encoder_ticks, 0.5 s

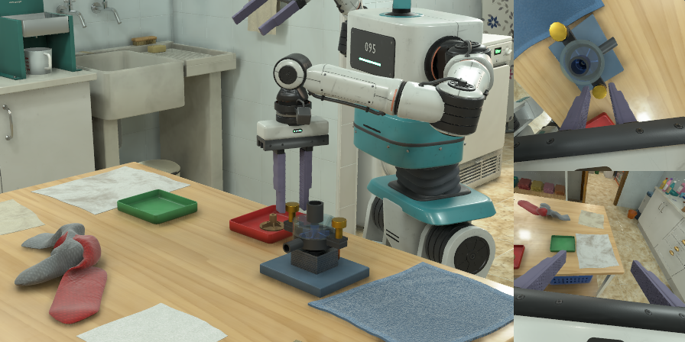R joints 99 124 -37 144 -64 74 19, 300 -362 395, 84 7 -54, 14 -98 10, 128. L joints 83 54 -74 97 -93 101 129, 481 300 131, 0 0 -100, 100 -5 0, 37. Torso joints 392. Base. Camera 1131 1721 668, -36 -89 -29, -93 38 -1
3175,3460,1630,3684,1325,2893,2260,128,2987,2663,1208,3148,986,3192,3514,37,392,0,0,2048

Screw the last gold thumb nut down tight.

3176,3461,1629,3685,1325,2893,2260,128,2982,2661,1215,3145,984,3197,3754,21,392,0,0,2048
